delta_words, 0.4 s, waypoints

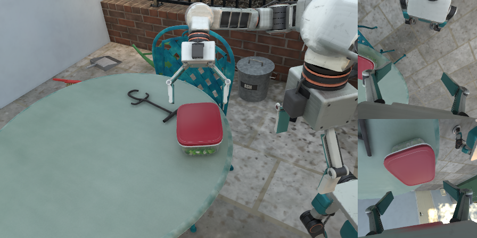R 12 514 664, -8 70 -71, 99 0 -11, 144. L 197 430 364, 0 100 0, 22 0 -98, 144. Camera 1360, -6 65 76, 100 9 0

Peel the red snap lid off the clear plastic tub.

R left 1 down 13 near 3 tipaway 8 ccw 6 tipright 1 open 1 L down 1 tipaway 0
